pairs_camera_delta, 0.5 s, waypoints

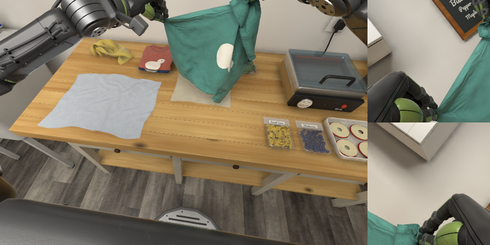R 167 -311 411, -13 -10 99, -16 -98 -12, 0, tips 16 40 125, 22 52 126, 9 52 126, -13 47 121, -28 49 109. L -62 -300 488, 35 -3 94, -40 90 18, 0, tips 16 -43 125, 21 -56 127, 4 -46 125, -12 -47 122, -28 -49 110. Base. Head 8 56. Camera 1426, 0 -55 -83

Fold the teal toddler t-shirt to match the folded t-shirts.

R: position x=+2 y=-15 z=+10 rotation rx=-0.8 ry=+0.4 rz=+0.0 thumb thumb_x=+5 thumb_y=+45 thumb_z=-28 index index_x=-3 index_y=-26 index_z=-13 middle middle_x=-4 middle_y=-14 middle_z=-8 ring ring_x=+0 ring_y=+0 ring_z=+0 little little_x=+0 little_y=+0 little_z=+0 | L: position x=+0 y=-22 z=+3 rotation rx=-0.8 ry=-0.1 rz=+0.1 thumb thumb_x=+5 thumb_y=-44 thumb_z=-28 index index_x=-2 index_y=+28 index_z=-14 middle middle_x=+1 middle_y=+11 middle_z=-7 ring ring_x=+0 ring_y=-1 ring_z=+0 little little_x=+0 little_y=+0 little_z=+0 | base forward=+0 left=+0 turn_left=+0.0 | head pan=-0.1 tilt=+0.0
